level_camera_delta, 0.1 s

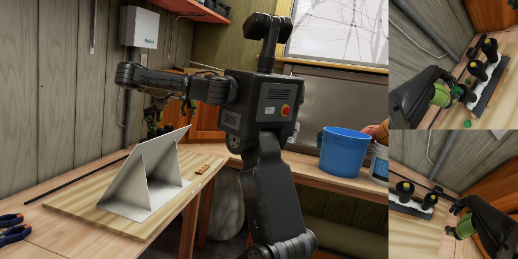R 6 333 1695, 0 100 0, -83 0 56, 36, tips 15 21 125, 24 72 126, 6 72 125, -10 40 66, -21 39 59. L -160 377 1491, -3 100 2, 64 4 -77, 15, tips 15 -32 123, 24 -61 125, 6 -63 124, -10 -43 56, -22 -42 51. Base. Camera 584, 3 24 97, 99 -12 0

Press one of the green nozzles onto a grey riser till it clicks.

R499501501500500500499t500500500i500500500m500500500r500500500l500500500 L500515496498500499485t504473489i497514495m500514495r499500500l501501501 B500500500
